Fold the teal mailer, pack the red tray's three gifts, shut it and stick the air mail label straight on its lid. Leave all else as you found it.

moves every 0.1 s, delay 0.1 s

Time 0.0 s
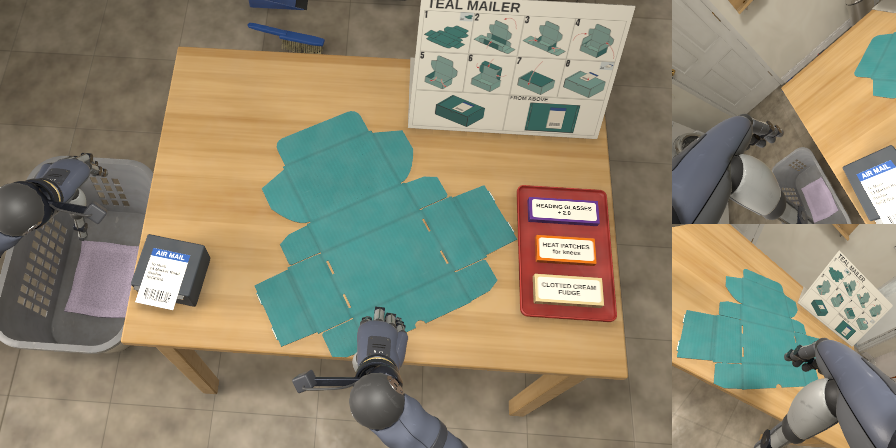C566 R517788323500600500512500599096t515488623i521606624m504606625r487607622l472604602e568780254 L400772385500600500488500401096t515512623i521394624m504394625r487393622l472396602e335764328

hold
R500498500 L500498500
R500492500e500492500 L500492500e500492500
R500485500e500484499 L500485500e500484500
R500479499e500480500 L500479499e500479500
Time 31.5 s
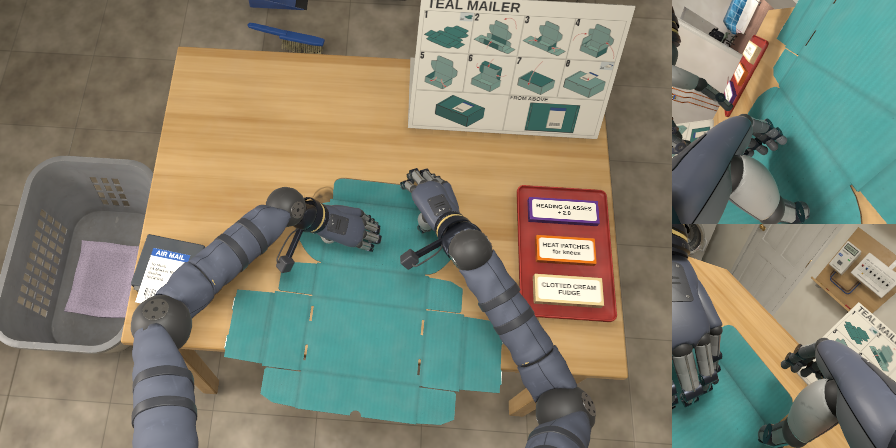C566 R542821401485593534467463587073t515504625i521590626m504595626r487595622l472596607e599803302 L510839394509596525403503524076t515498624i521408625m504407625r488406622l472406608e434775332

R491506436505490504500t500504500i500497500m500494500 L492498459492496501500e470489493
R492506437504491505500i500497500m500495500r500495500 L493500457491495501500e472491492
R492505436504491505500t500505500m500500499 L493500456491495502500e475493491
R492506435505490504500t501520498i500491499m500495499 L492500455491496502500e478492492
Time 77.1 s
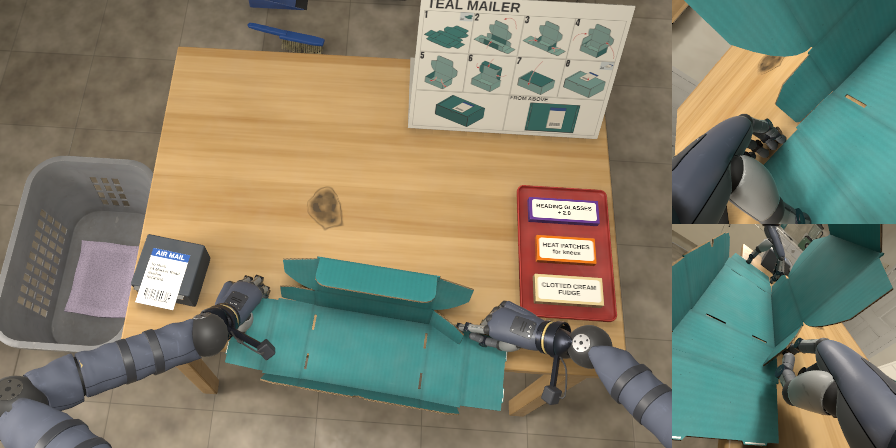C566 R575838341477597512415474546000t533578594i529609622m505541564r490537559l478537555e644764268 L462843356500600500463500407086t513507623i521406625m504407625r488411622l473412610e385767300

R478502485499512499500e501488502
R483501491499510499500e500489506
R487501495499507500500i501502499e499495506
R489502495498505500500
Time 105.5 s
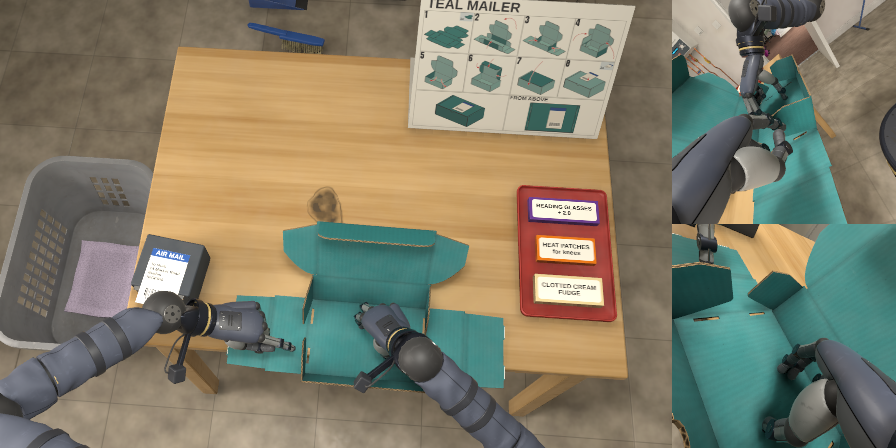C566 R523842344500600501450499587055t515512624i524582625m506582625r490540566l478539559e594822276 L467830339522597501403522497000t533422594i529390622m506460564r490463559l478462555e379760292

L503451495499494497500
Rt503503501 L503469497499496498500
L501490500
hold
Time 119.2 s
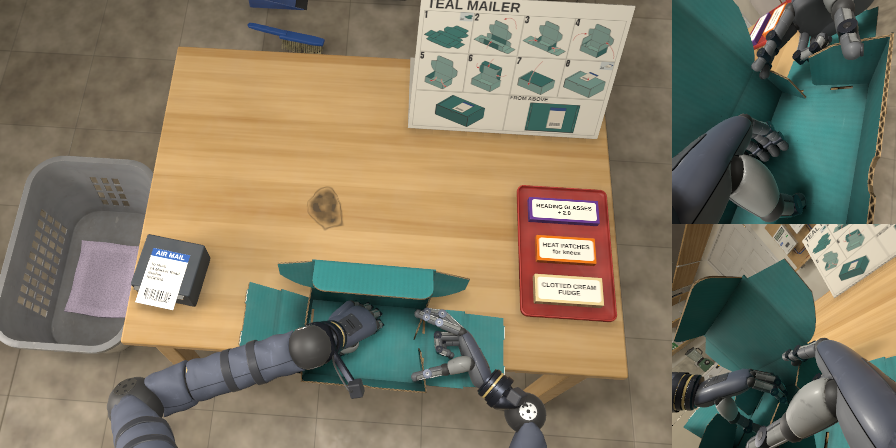C566 R543826336401510511510490599096t522488623i524605625m506607625r490540566l478539559e583827229 L514842343498600503423501436055t515489625i521418625m504418625r488418621l473416609e420806307

Rt477499497m498500500
Rt476498496 Li500501500
hold
Lt504493499
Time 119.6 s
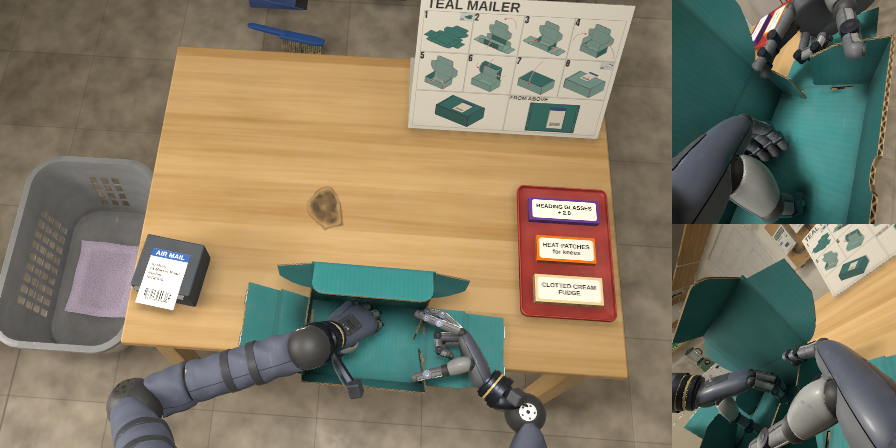C566 R543826336401510511510491599096t520488623i524605625m506607625r490540566l478539559e583827228 L514842343499600504423501436055t515488625i521418625m504418625r488418621l473416609e419806306

Rt484507500
Rt485516500
Rt484515499
Rt482509498
Rt482504496
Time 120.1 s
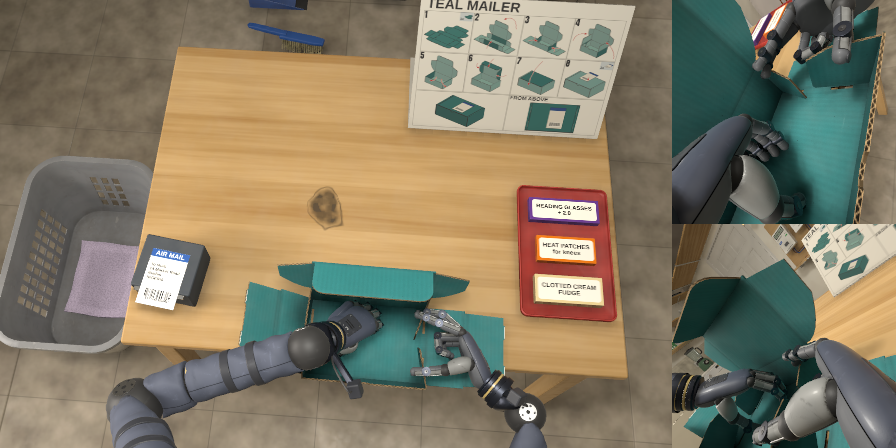C566 R543826336401511511510491599088t519503626i524605625m506607625r490540566l478539559e583827228 L514842343499600504423501436055t515489624i521418625m504418625r488418621l473416609e419806306

Rt482504496m498500500
Rt482503496 Lt504492501
Li500502500
hold
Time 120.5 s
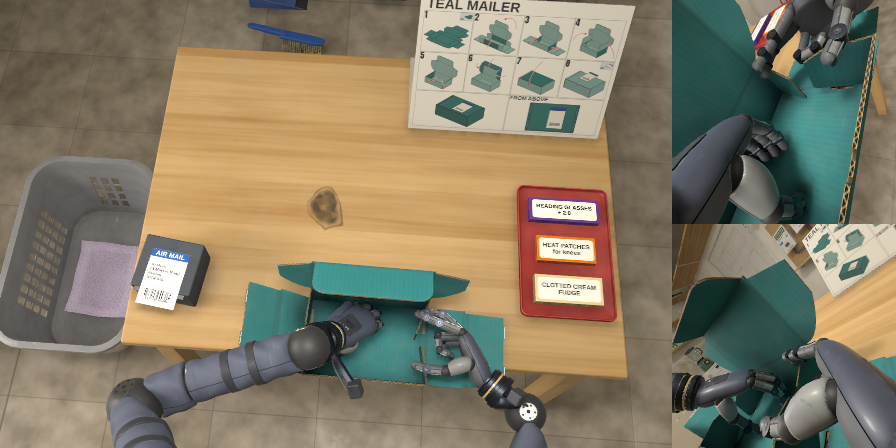C566 R543826336401510511510490599078t517512624i524605625m505606625r490540566l478539559e583827229 L514842343499600504423501436055t515489624i521418625m504418625r488418621l473416609e419806306

hold
hold
hold
hold
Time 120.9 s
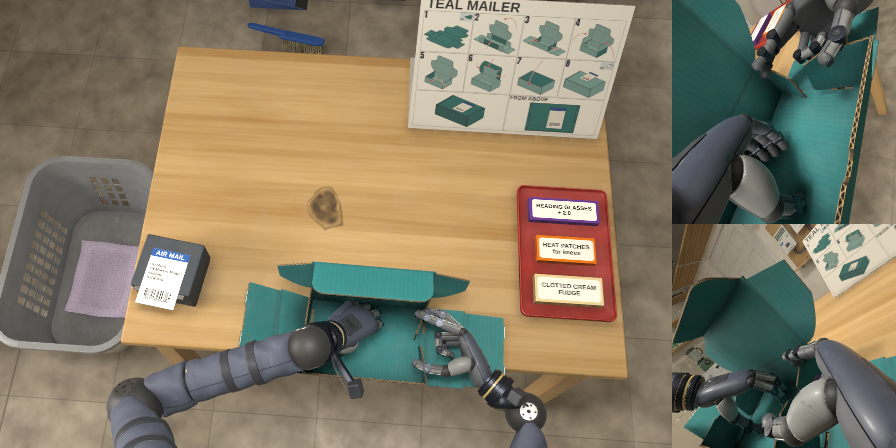C566 R543826336401510510509490599076t517514624i524605625m506606626r490540566l478539559e583827229 L514842343499600503423501436055t515489624i521418625m504418625r488418621l473416609e419806306

hold
Rt485497499 Li500502501
Rt492513501
Lt504491500
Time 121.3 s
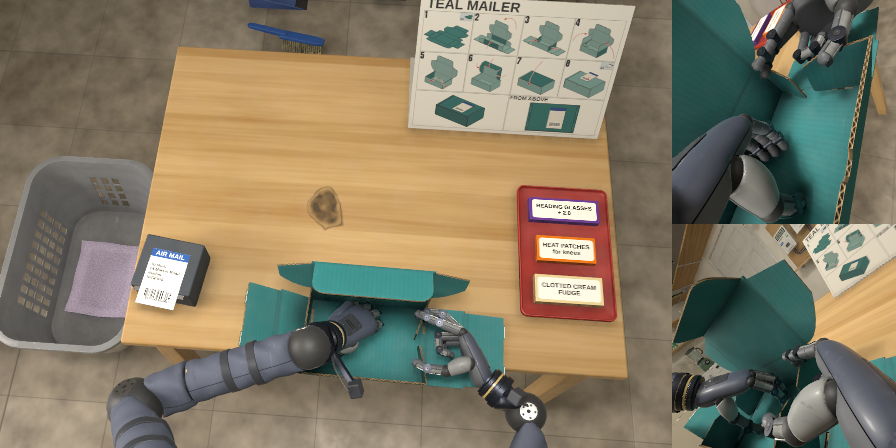C566 R543826336401510511509490599075t517515624i524605625m505606626r490540566l478539559e583827229 L514842343499600503423501436055t515489624i521418625m504418625r488418621l473416609e419806306

Rt492509500
Rt494499500
Rt495493501m497503500
Rt496493501m497504499 Li501501499
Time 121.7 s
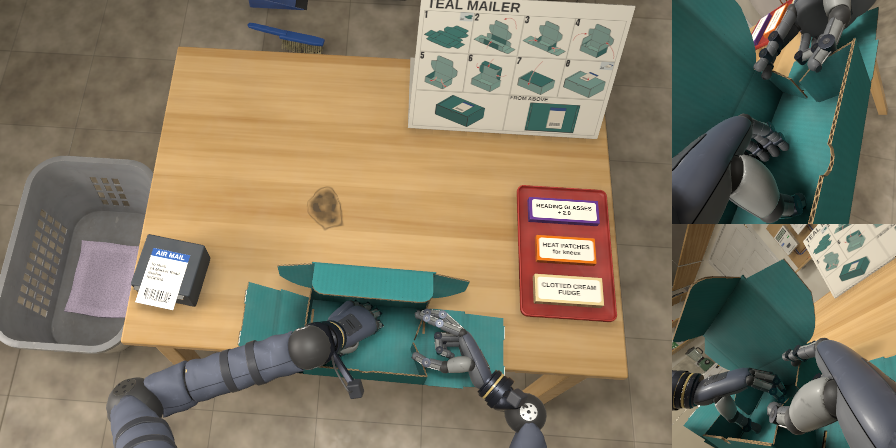C566 R543827336401511511509489599062t516528625i524605625m506606625r490540566l478539559e582828229 L514842343499600504423501436055t515489625i521419626m504418625r488418621l473416609e419806306

hold
hold
Li500499500
hold
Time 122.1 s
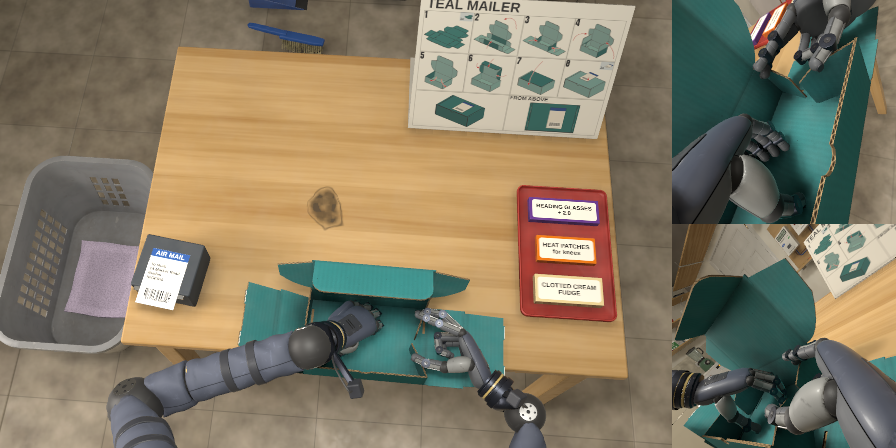C566 R543827336401511511509489599066t517525626i524605625m506608625r490540566l478539559e582828229 L514842343498600503423501436054t515488624i522420625m504418625r488418621l473416609e419806306

Li499499500
Li499498500
L499511500
R501506502 L499502500
R501507502 L497491501501501498500
R501507501 L488478502502505494500t502496500
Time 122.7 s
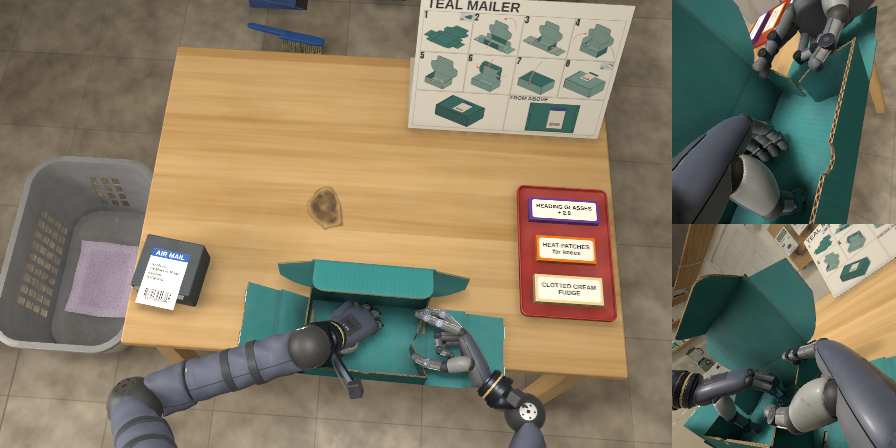C566 R543827336401510511509488599067t517525626i524605625m507608625r490540566l478539559e582828229 L514841343498600503423500436049t518482625i521418625m504418625r488418621l473416609e419806306

Rt495498500 L478469502503509491500t498505500
Rt496502500 L471466504503511489500t497507500i500501500
Rt497504500 L469467506503512489500t497507500
Rt498505500 L466470505503513489500
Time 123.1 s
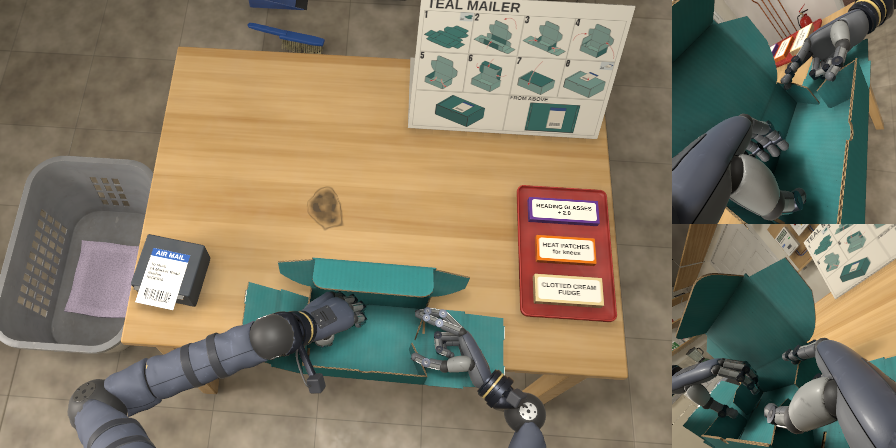C566 R543827336401511511509488599065t518526626i524605625m508609625r490540566l478539559e582828229 L505828344512599506416514448052t517485625i521418625m504418625r488418621l473416609e406798304

L462474504503514488500
Rt498502500 L455479503502514487500e462476465
L450482502502514486500e471490458
L448484501503514485500e481500459
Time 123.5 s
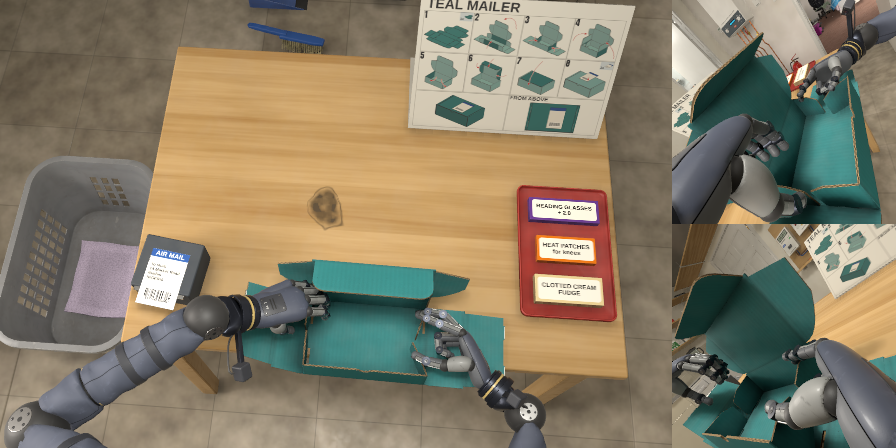C566 R543828336401511511509488599062t519530626i524605625m508609625r490540566l478539559e582828229 L487816346531595506411531467054t516488625i521418625m504418625r488418621l473416609e388785293

L447484501503515485500e487502466
L447494501503516484500
L449507501503517482500
L450521500504517480500
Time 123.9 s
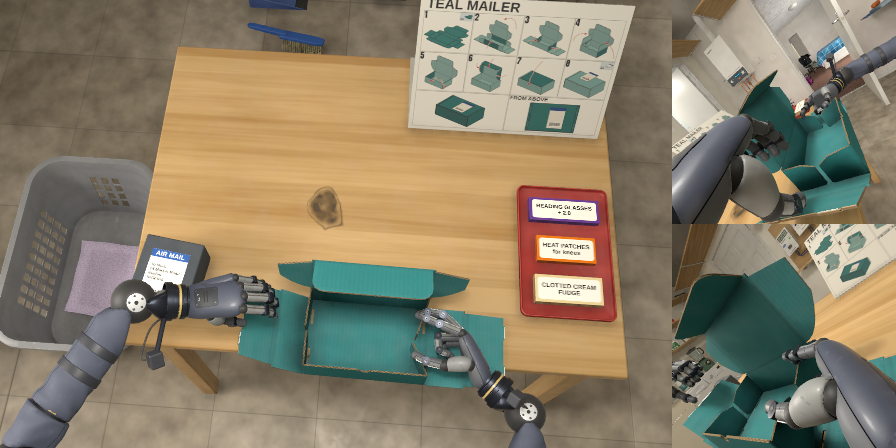C566 R543828336401511511509488599062t519530626i524605625m508609625r490540566l478539559e582828229 L465811346554584502416554489054t516488625i521418625m504418625r488418621l473416609e381785278

L453530499504517480500
L471524499502511487500
L491511499500505495500
L500503499
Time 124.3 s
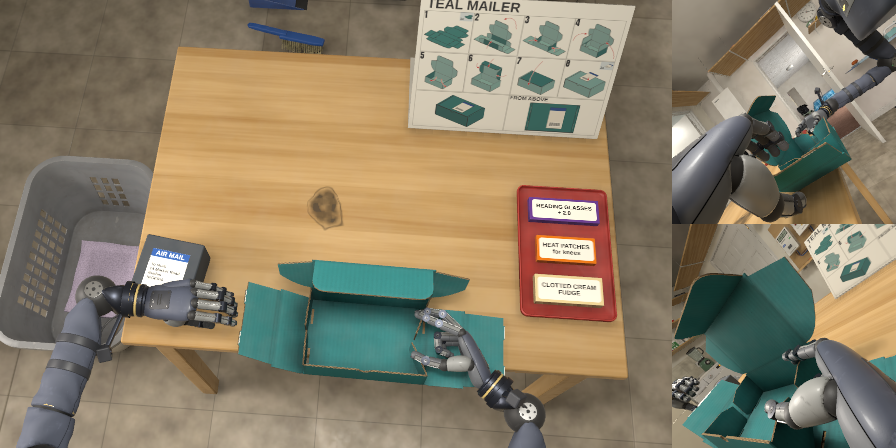C566 R543828336401511511509488599062t519530626i524605625m508608625r490540566l478539559e582828229 L450819346572569495431572506054t516488625i521418625m504418625r488418621l473416609e386794277

hold
hold
hold
hold
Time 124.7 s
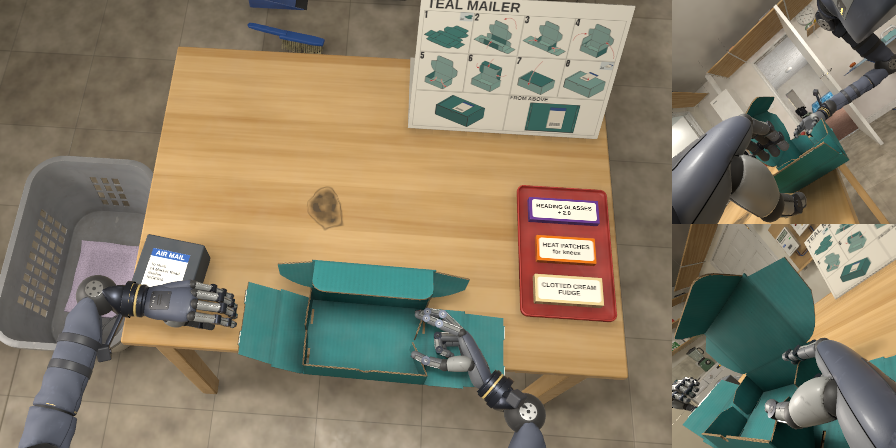C566 R543828336401511511509488599061t519530626i524605625m508608625r490540566l478539559e582828229 L450819345572569493431572507054t516488625i521418625m504418625r488418621l473416609e387795278

L501501500
hold
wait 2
R500504501496500501500
R500503501494500501500
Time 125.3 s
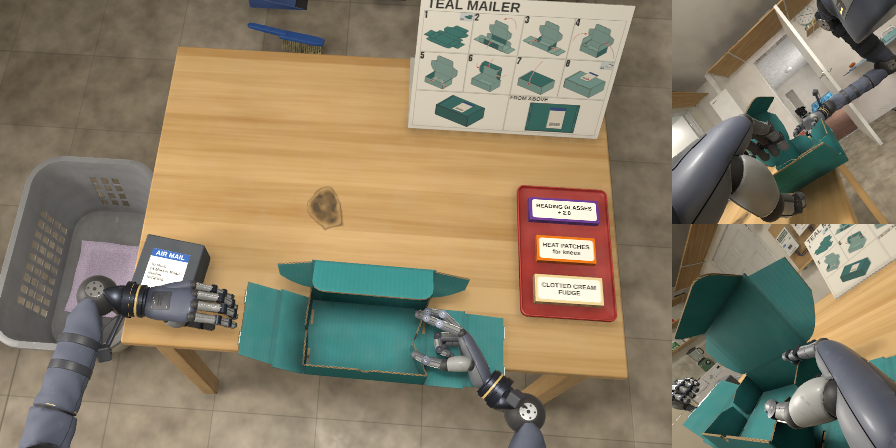C566 R543828336401511511509488599061t519530626i524605625m508608625r490540566l478539559e582828229 L450819345572569493431572507054t516488625i521418625m504418625r488418621l473416609e387795278

hold
hold
hold
R501503502495500500500
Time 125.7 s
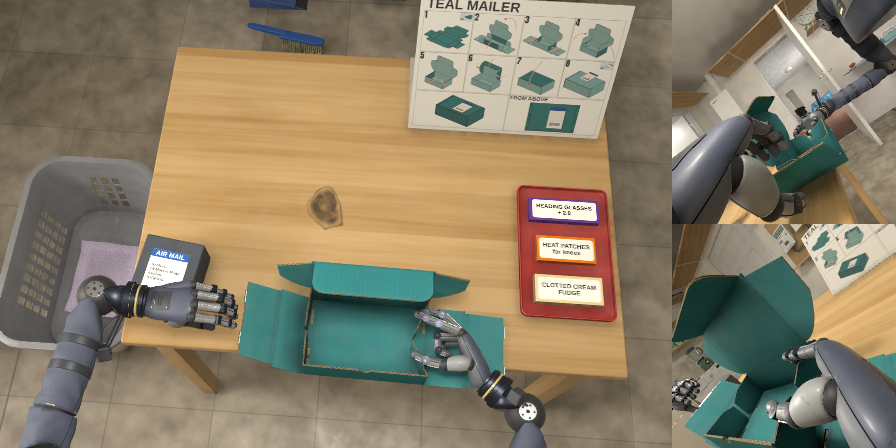C566 R543827336401510510509491599061t517531626i524605625m508608625r490540566l478539559e583828228 L450819345572569493431572507054t516488625i521418625m504418625r488418621l473416609e387795278

R501502502493500500500
Rt500499500
hold
R501504501
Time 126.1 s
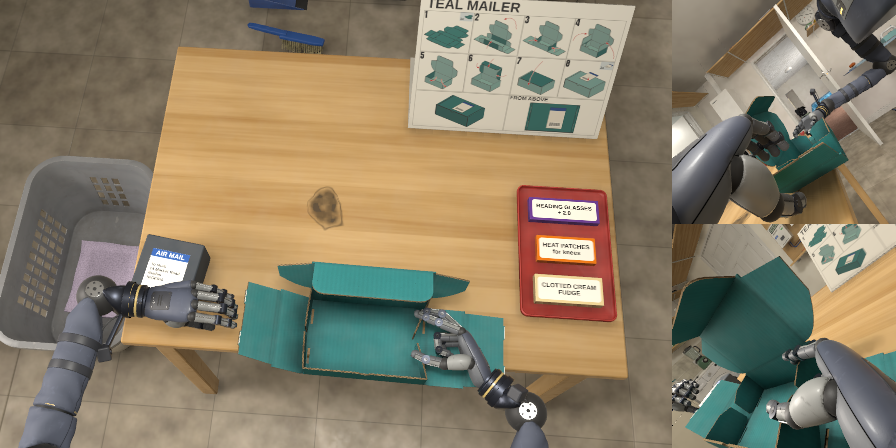C566 R543827336401510509509495599061t517530626i524605625m509608625r490540566l478539559e584827229 L450819345572569493431572507054t516488625i521418625m504418625r488418621l473416609e387795278

hold
hold
L498514500
L497526500
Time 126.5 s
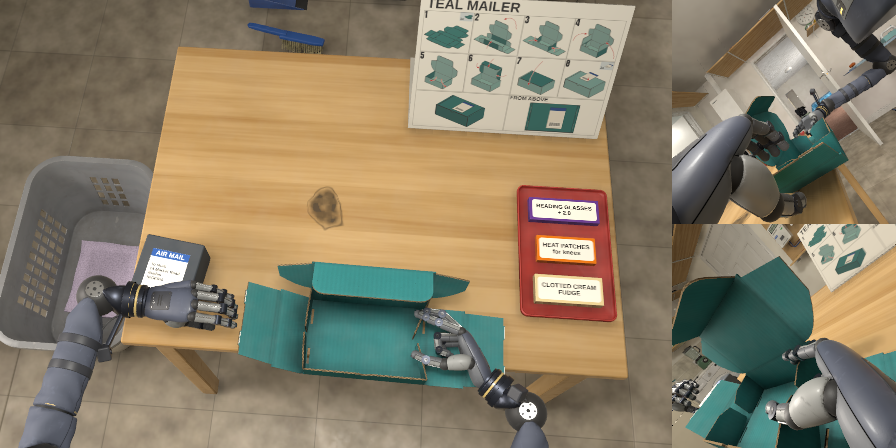C566 R543827336401510509509495599062t517529626i524605625m509608625r490540566l478539559e584827229 L450819345572569493431572507054t516488625i521418625m504418625r488418621l473416609e387795278

L501528500e507508502
L506522500
L514510500500500499500
L522500500
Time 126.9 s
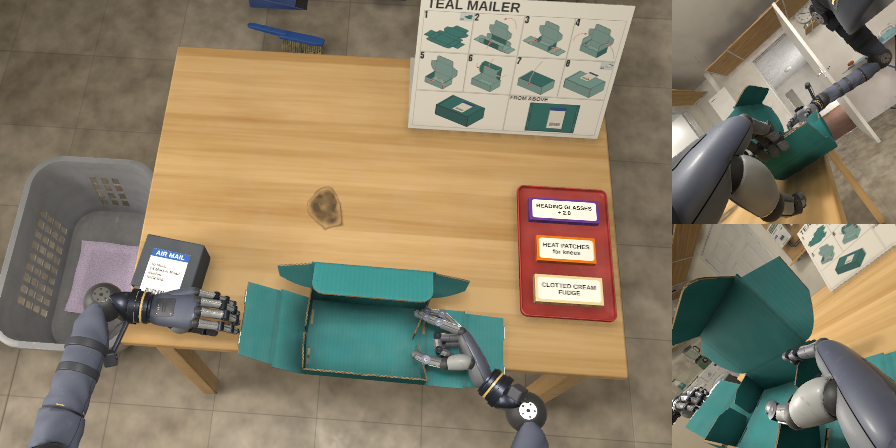C566 R543827336401510510509495599062t518529626i524605625m509608625r490540566l478539559e584827228 L450830345572569493431572507054t516488625i521418625m504418625r488418621l473416609e390798278

L526493500500500499500
Rm496498501 L530491499499500498500
Rt498500500m496495502 L531491499499500498500
Rt498501500m496494502 L530489500500500498500e504504503
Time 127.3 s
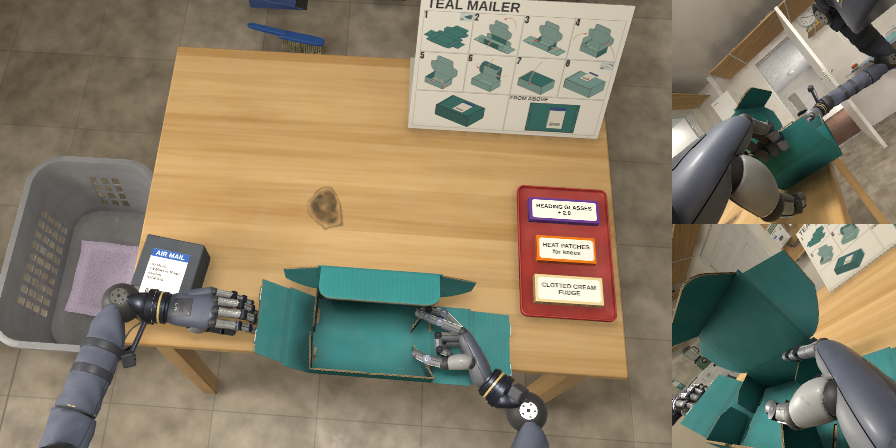C566 R543827337401510510510495599064t518530626i524605625m508612624r490540566l478539559e584827229 L460827345574567493434574506055t516488625i521418625m504418625r488418621l473416609e392801278

L528490500500500498500e505504504
Rt498502500 L528492500500500497500e508507504
L529493500500500497500e510508505
L532495500500500497500e511509505
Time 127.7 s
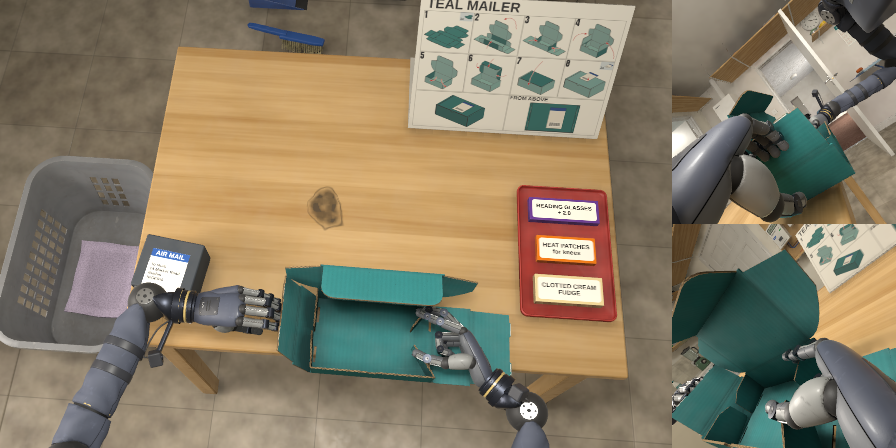C566 R543827337401510510510495599063t518530626i524605625m508611624r490540566l478539559e584827229 L473823344576564493436577506053t516488625i521418625m504421625r488418621l473416609e395804280

L533498499500500499500m500496501
L532502498500500503500
L529505498501500510500m500494501
L525507499501500516500
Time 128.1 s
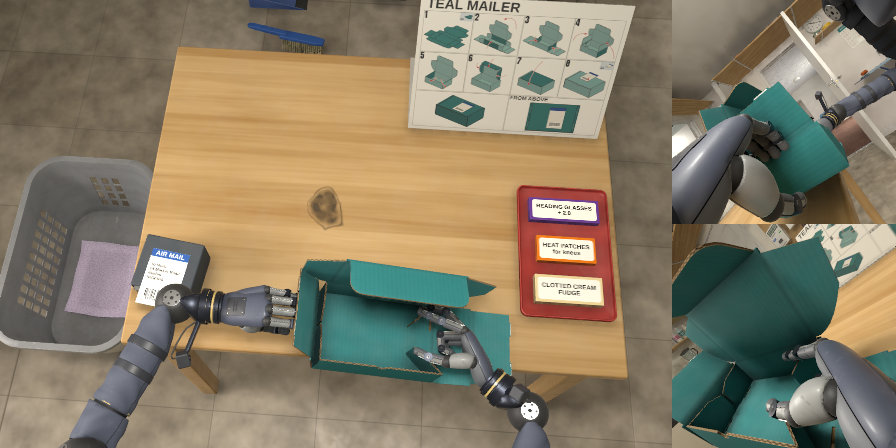C566 R544826337401511511511494599062t518532626i524605625m510613624r490540566l478539559e584827228 L486822344577563493437578506053t516488625i521419625m504422625r488418621l473416609e399807282

L519508500501500519500i500498501m499494501
L513508500501500520500m499494501
L510509499502500521500
L508509500502500520500
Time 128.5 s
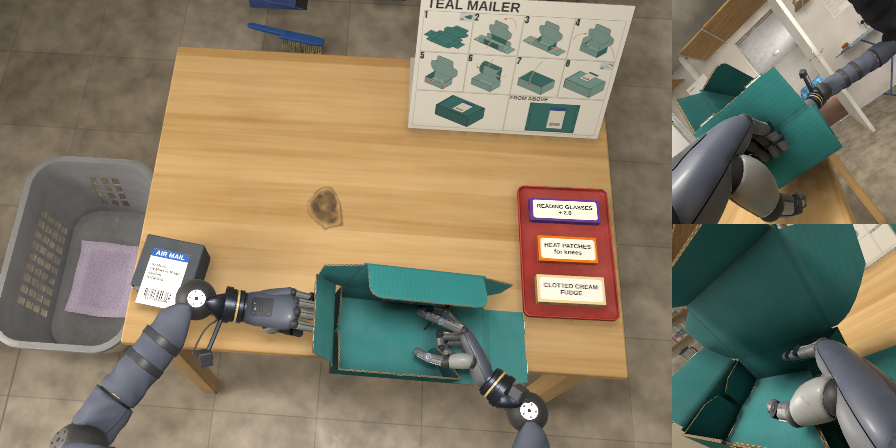C566 R544826337401512511511494599061t517532626i524605625m509611624r490540566l478539559e585827228 L492825343560580494420560507054t516488625i521418626m505420626r488418621l473416609e398803288

L505506501501500513500m499494500
Rm496500500 L502503501
Rm496502500 Lm500497499
hold
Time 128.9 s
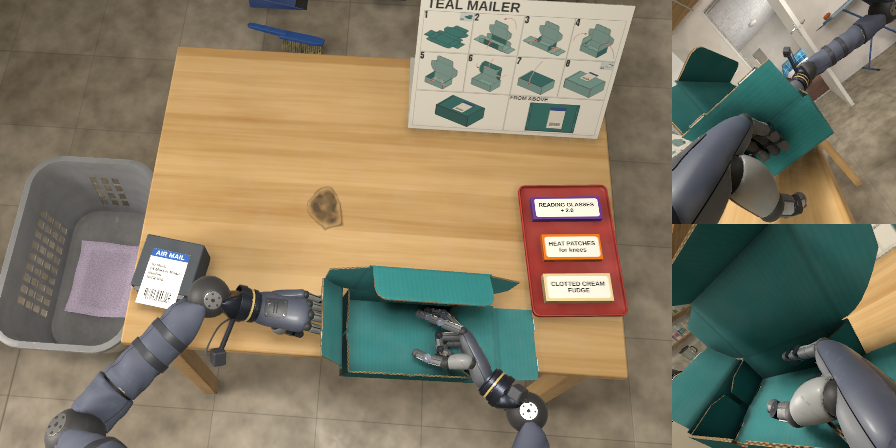C566 R543827337401512510510495599059t517532626i524605625m508608625r490540566l478539559e585827228 L493828343545589496411545509056t515488625i521418626m504416626r488418621l473416609e398799293

hold
L495501501m500499500
L489501501
L486501501
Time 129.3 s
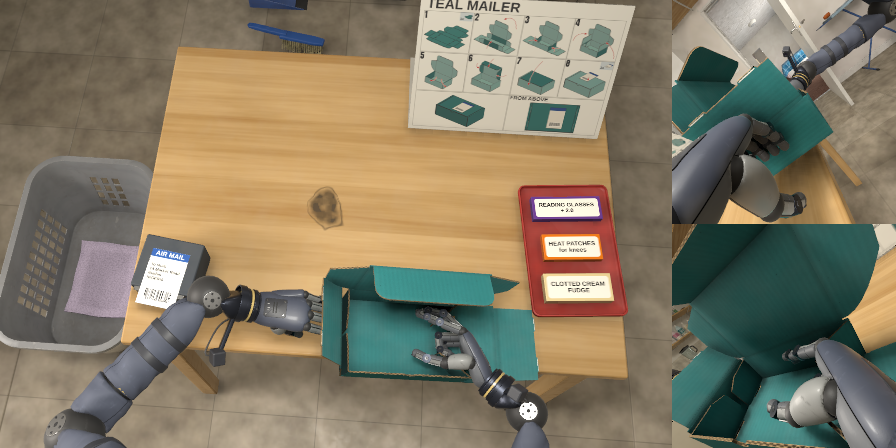C566 R543827337401512510510495599061t517532626i524605625m508610625r490541566l478539559e585827228 L493828343545589496411545509056t515488625i521418626m504416625r488418621l473416609e397799292

L485500502m500500499e491492496
L482500503499500497500
L479500503499499493500
L477500502499499490500
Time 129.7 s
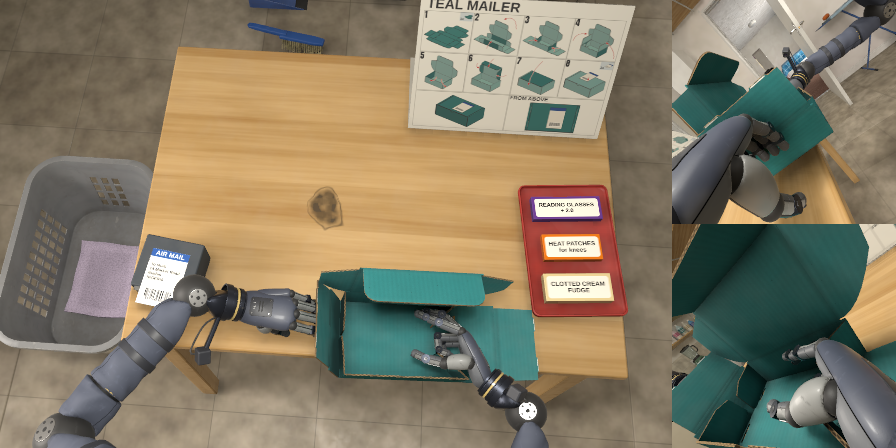C566 R543827336401511510509496599060t517531626i524605625m506608626r490541566l478539559e584827228 L486828344546589496412546508056t515488625i521418626m504417625r488418621l473416609e394797290

L476500503499500488500m500501501
L475500502499500489500
L474499502499499491500
L472498501499498493500
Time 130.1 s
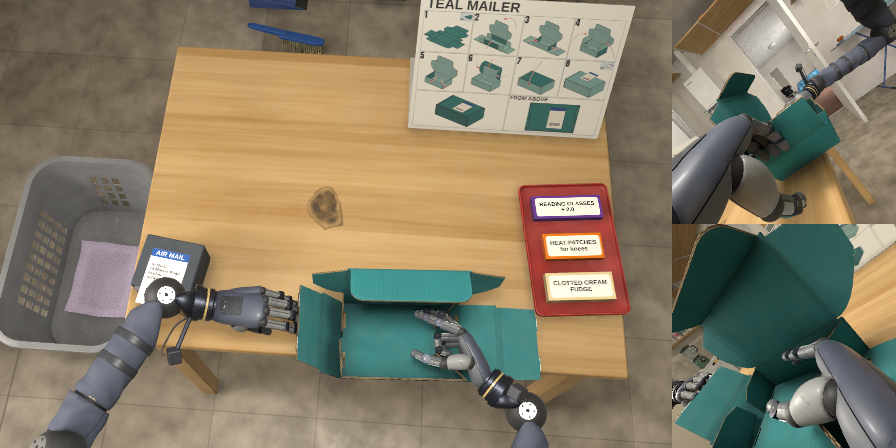C566 R543827336401511510509496599060t517531626i524605625m505609626r490541566l478539559e585827228 L476827345560580495421560507055t515488625i521418626m504417625r488418621l473416609e392799283

L471498501500498495500
L470497501500498495500e491493492
L473497501499499495500
L484499501
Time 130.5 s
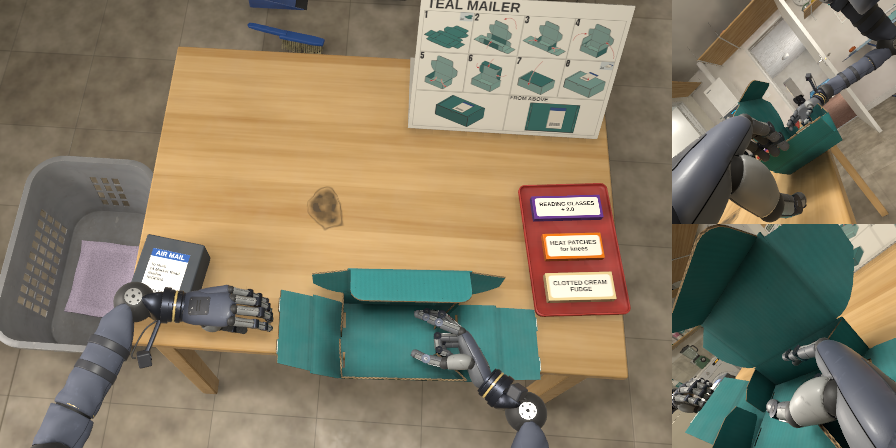C566 R543827336401511510509496600060t517531626i524605625m505609626r490541566l478539559e585827228 L463825345568573497427568504055t515488625i521418626m504418625r488418621l473416609e388797278

L495500500
L500500500500500500500
L501500500
hold
